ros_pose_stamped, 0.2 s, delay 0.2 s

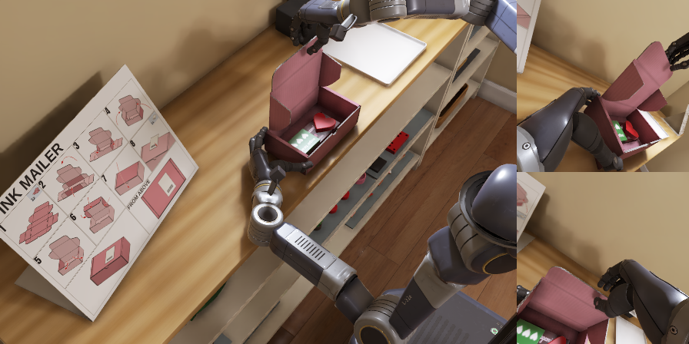R 603 -58 1044, 24 0 -97, 97 -1 24, 20, tips 15 30 124, 21 65 125, 4 66 126, -12 66 122, -28 68 109. L 548 66 851, -4 -97 -22, -100 6 -6, 96, tips 15 22 118, 21 -115 119, 4 -112 122, -13 -110 120, -29 -106 101. Base. Camera 87 763 1816, 38 -49 -79, -78 -63 1
right_pose: {position: {x: 0.6035, y: -0.0578, z: 1.0437}, orientation: {x: 0.705, y: 0.698, z: 0.087, w: 0.086}}
right_gripper: {position: 0.0202}
right_thumb: {thumb_x: 0.0149, thumb_y: 0.0301, thumb_z: 0.1242}
right_index: {index_x: 0.0209, index_y: 0.0648, index_z: 0.1254}
right_middle: {middle_x: 0.0040, middle_y: 0.0657, middle_z: 0.1257}
right_ring: {ring_x: -0.0125, ring_y: 0.0659, ring_z: 0.1216}
right_little: {little_x: -0.0277, little_y: 0.0677, little_z: 0.1093}
left_pose: {position: {x: 0.5482, y: 0.0659, z: 0.8509}, orientation: {x: 0.523, y: -0.581, z: 0.444, w: 0.438}}
left_gripper: {position: 0.0960}
left_thumb: {thumb_x: 0.0151, thumb_y: 0.0218, thumb_z: 0.1176}
left_index: {index_x: 0.0212, index_y: -0.1153, index_z: 0.1191}
left_middle: {middle_x: 0.0042, middle_y: -0.1120, middle_z: 0.1221}
left_ring: {ring_x: -0.0126, ring_y: -0.1104, ring_z: 0.1200}
left_little: {little_x: -0.0285, little_y: -0.1060, little_z: 0.1009}
base: {forward: 0.0000, left: 0.0000, turn_left: 0.000}

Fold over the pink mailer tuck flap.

right_pose: {position: {x: 0.6043, y: -0.0585, z: 1.0304}, orientation: {x: 0.705, y: 0.699, z: 0.086, w: 0.086}}
right_gripper: {position: 0.0220}
right_thumb: {thumb_x: 0.0147, thumb_y: 0.0283, thumb_z: 0.1245}
right_index: {index_x: 0.0209, index_y: 0.0654, index_z: 0.1256}
right_middle: {middle_x: 0.0041, middle_y: 0.0663, middle_z: 0.1257}
right_ring: {ring_x: -0.0125, ring_y: 0.0658, ring_z: 0.1216}
right_little: {little_x: -0.0278, little_y: 0.0675, little_z: 0.1093}
left_pose: {position: {x: 0.5480, y: 0.0660, z: 0.8510}, orientation: {x: 0.524, y: -0.580, z: 0.443, w: 0.438}}
left_thumb: {thumb_x: 0.0138, thumb_y: 0.0139, thumb_z: 0.1198}
left_index: {index_x: 0.0212, index_y: -0.1079, index_z: 0.1222}
left_middle: {middle_x: 0.0047, middle_y: -0.1080, middle_z: 0.1230}
left_ring: {ring_x: -0.0121, ring_y: -0.1029, ring_z: 0.1222}
left_little: {little_x: -0.0285, little_y: -0.1059, little_z: 0.1010}
